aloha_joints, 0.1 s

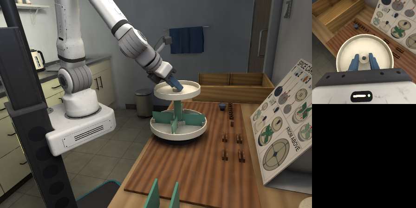R joints 78 7 132 66 42 63, 280 -387 211, 65 -16 -74, -23 -97 0, 29. Torso joints 469. Base. Camera -226 -860 428, 60 71 -38, 74 -67 -8
[1.363, 0.128, 2.297, 1.151, 0.727, 1.100, 0.27, 0.469, 0.000, 0.000, 0.000]

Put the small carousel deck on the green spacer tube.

[1.363, 0.130, 2.298, 1.152, 0.725, 1.098, 0.46, 0.469, 0.000, 0.000, 0.000]
